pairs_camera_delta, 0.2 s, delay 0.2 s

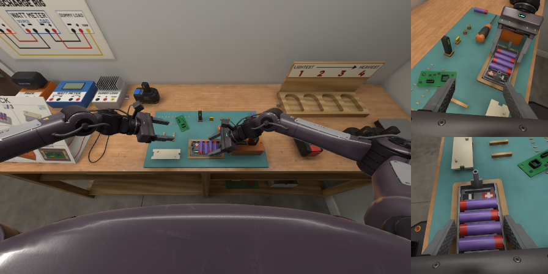R 27 40 686, -72 36 59, 0 -85 52, 73. L -153 -27 614, 74 9 67, 35 80 -49, 73. Base. Head 0 58. Camera 1529, 0 -53 -85

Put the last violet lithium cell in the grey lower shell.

R: position x=+0 y=-9 z=-13 rotation rx=+0.0 ry=+0.8 rz=+1.3 | L: position x=+0 y=+0 z=+0 | base forward=+0 left=+0 turn_left=+0.0 | head pan=-0.1 tilt=-0.1
